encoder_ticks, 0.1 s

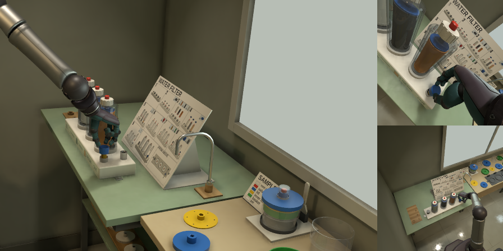R joints 19 32 -17 97 61 41 -91, 554 -198 115, 0 0 -100, 97 26 0, 23, tips 16 28 124, 24 61 125, 6 70 125, -10 40 66, -21 39 59. Torso joints 626. Base. Camera 90 -1597 744, 46 82 -35, 89 -46 8
2263,2417,1851,3152,2740,2514,1016,23,16,28,124,24,61,125,6,70,125,-10,40,66,-21,39,59,626,0,0,2048

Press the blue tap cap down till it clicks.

2267,2423,1856,3154,2747,2508,1006,7,15,37,125,24,57,125,6,59,126,-10,41,66,-21,39,60,626,0,0,2048
